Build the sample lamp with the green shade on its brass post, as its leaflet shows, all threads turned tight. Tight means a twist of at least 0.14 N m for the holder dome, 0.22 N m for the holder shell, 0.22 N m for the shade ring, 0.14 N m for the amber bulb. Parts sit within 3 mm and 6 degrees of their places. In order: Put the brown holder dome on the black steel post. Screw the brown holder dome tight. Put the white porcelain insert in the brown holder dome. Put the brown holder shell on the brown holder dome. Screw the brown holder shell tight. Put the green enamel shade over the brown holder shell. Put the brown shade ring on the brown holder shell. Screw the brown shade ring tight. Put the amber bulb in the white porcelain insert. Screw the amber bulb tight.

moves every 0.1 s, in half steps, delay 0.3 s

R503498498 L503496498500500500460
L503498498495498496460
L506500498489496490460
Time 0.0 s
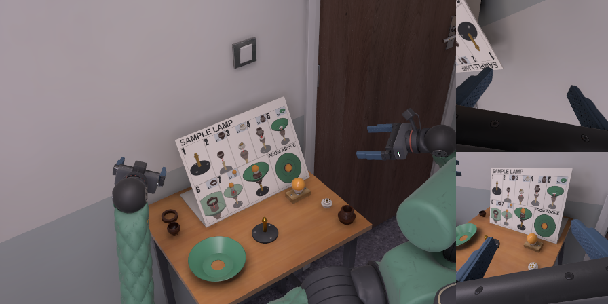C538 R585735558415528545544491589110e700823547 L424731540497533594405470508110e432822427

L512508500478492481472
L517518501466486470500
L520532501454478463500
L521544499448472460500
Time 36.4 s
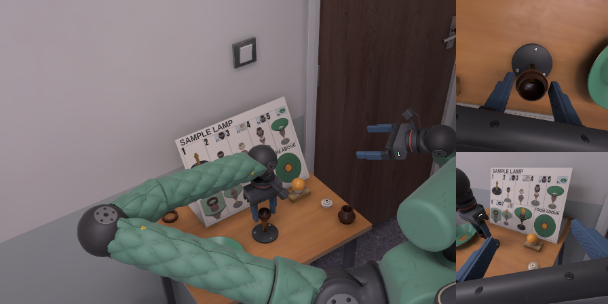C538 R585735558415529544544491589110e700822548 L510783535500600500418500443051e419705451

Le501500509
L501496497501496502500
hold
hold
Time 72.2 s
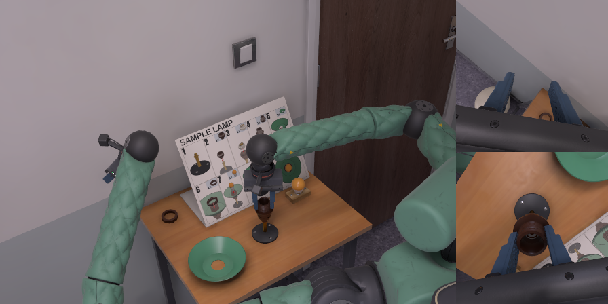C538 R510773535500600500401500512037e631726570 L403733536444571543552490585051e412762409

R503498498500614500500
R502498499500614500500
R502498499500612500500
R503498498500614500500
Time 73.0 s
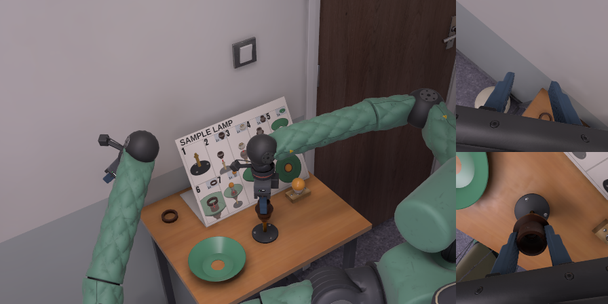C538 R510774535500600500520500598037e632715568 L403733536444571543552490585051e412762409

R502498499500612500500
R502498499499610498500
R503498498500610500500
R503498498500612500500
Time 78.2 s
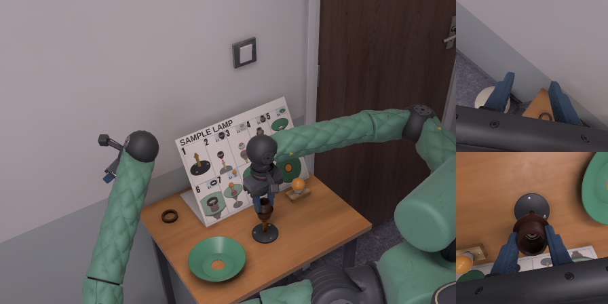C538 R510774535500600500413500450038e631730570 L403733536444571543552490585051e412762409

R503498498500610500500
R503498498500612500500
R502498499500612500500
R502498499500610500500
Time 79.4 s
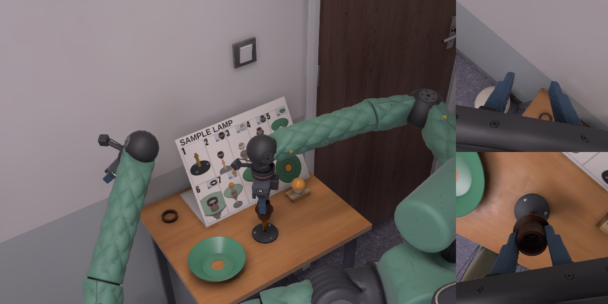C538 R510774535500600500530500595038e632715568 L403733536444571543552490585051e412762409

R502498499500612500500e488464486
R502498499500610500500
R502498499500610500500
R503496498500610500500
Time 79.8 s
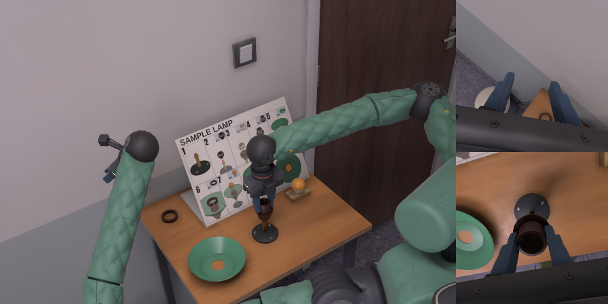C538 R510774535500600500591500542038e632708566 L403733536444571543552490585051e412762409

R502496496500614500500
R501496497500606500500
R502496499500570500490
R503496501500528500490
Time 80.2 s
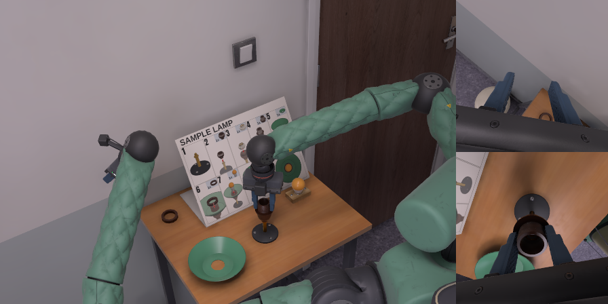C538 R510774535500600500593500464039e632699563 L403733536444571543552490585051e412762409

R502496499500506500490
hold
hold
hold
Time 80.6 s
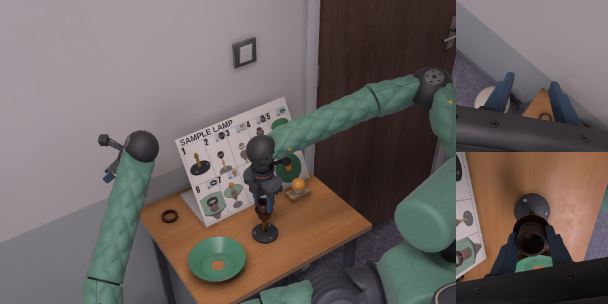C538 R510774535500600500572500431038e632693560 L403733536444571543552490585051e412762409

hold
R502496499500526500500
R502496499500544500500
R501496497500536500500
R501496497
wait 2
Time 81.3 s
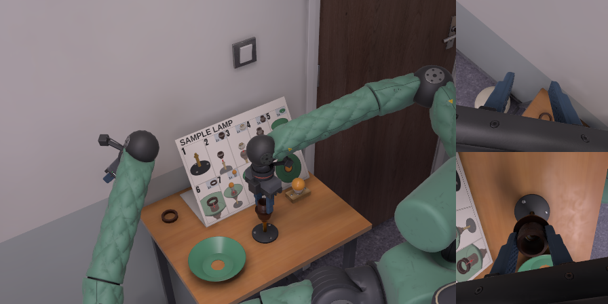C538 R510774535500600500560500420039e631691559 L403733536444571543552490585051e412762409

R502496499500500500510
hold
hold
hold
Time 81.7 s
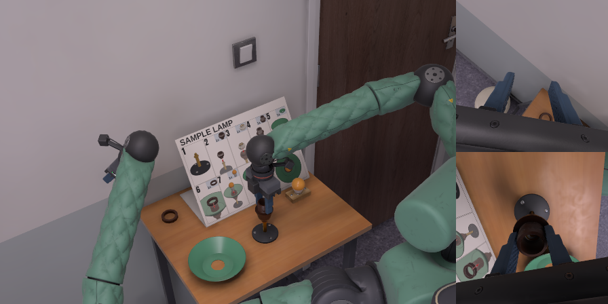C538 R510774535500600500555500417038e631690559 L403733536444571543552490585051e412762409

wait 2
R502486496
R502472496
R502454496501494502500
R501444494501482504500
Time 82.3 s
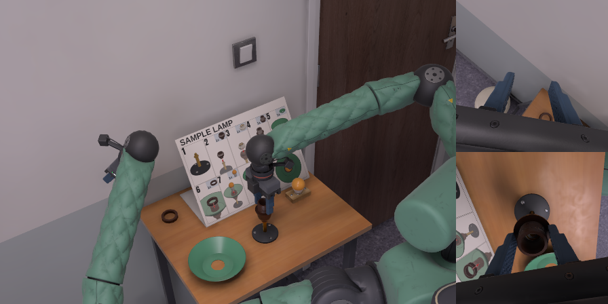C538 R510774535500600500555500417048e631690559 L403733536444571543552490585051e412762409

R498446487502460511500
R497454481504438514500
R494470476508418516500
R490482471513402520500
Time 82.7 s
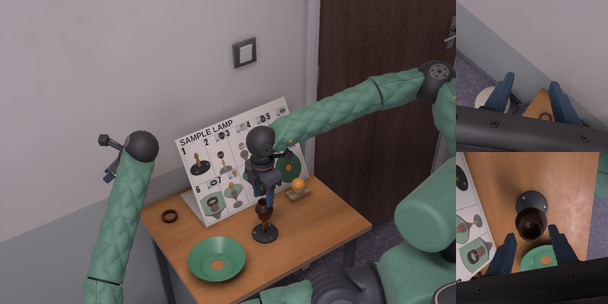C538 R510765534498600500563501423048e633687558 L403733536444571543552490585051e412762409

R491490468519392521500
R493494467523394521500
R493500467528396520500
R490506466532394520500
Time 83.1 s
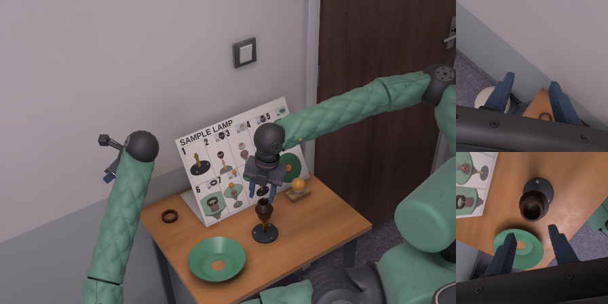C538 R508759529484599502596516477048e637692561 L403733536444571543552490585051e412762409

R491510468538394521500
R493516467542396520500e505542516
R494520468545402518500e502532511
R493524467550402518500e499532510
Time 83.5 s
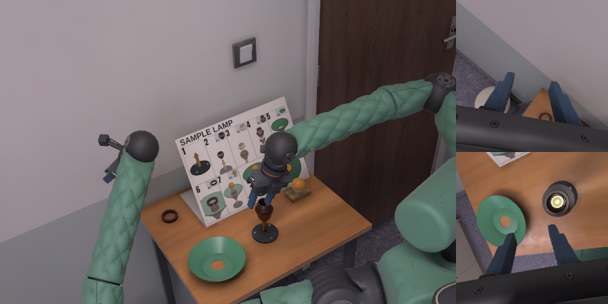C538 R505760522467594504580525555048e640701566 L403733536444571543552490585051e412762409

R491530468554404517500e498528508
R491534468559408517500e497520507
R493540467563410516500e492514503
R493544467566412517500e491508501
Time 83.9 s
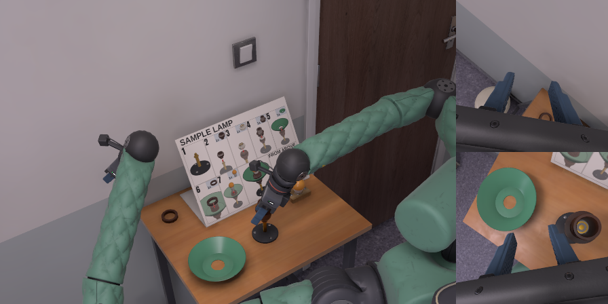C538 R503765515451587506518504598048e643708568 L403733536444571543552490585051e412762409

R494548468570416516500e486500497
R494552468572420515500e480494494
R495554470571428513500e471494493
R496550472565438512500e468494492
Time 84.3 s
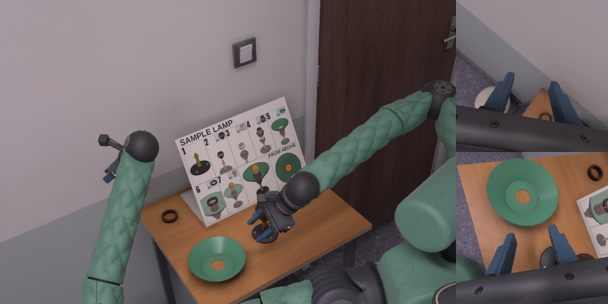C538 R501775509437577507457457580048e642709569 L403733536444571543552490585051e412762409

R497534481547456510500
R498522487532470505500
R500508493517486503500
R502502496
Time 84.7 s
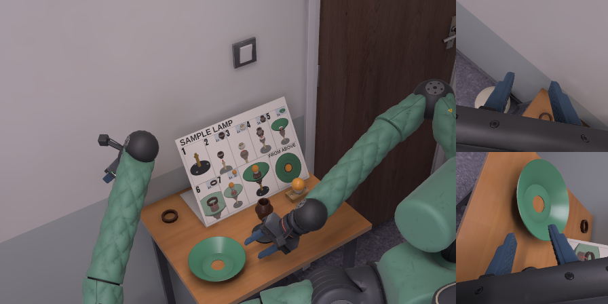C538 R500786503426566509436426521048e638707567 L403733536444571543552490585051e412762409

hold
hold
R497502499500500500471
R493510500
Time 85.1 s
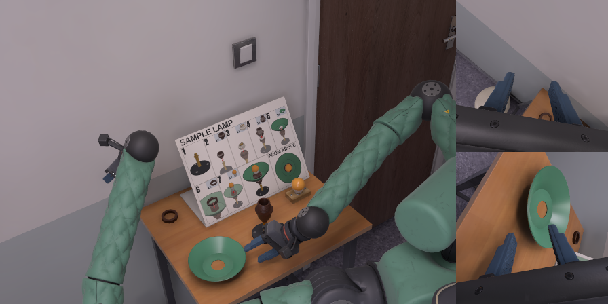C538 R499788502423564508437423507048e636708567 L403733536444571543552490585051e412762409

R484520501
R476526504
R472528501e463522495
R474524500e465518494
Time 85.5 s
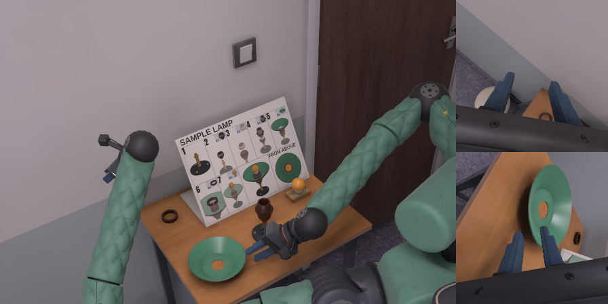C538 R498790502423564508437423507019e635709567 L403733536444571543552490585051e412762409

R479516501e475516498
R487510499e479512497
Re486508497
hold
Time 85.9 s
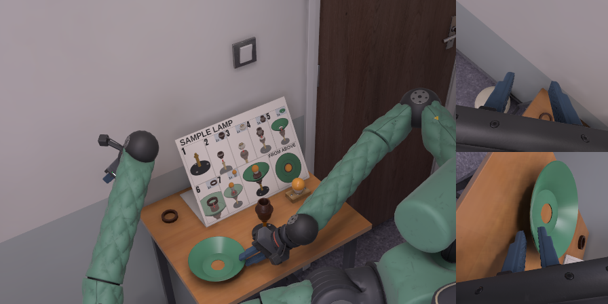C538 R492797503423564508437423507019e629713567 L403733536444571543552490585051e412762409

hold
hold
R502498499500500500482
hold
hold
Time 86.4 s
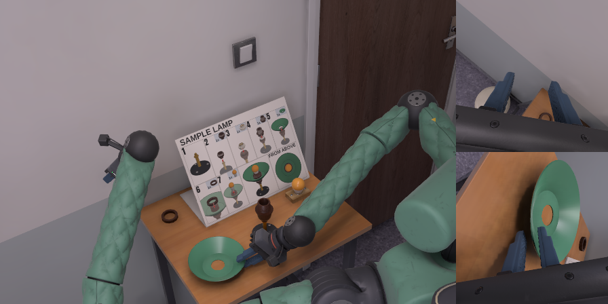C538 R490798503423564508437423507019e627715566 L403733536444571543552490585051e412762409

hold
hold
hold
R503486498
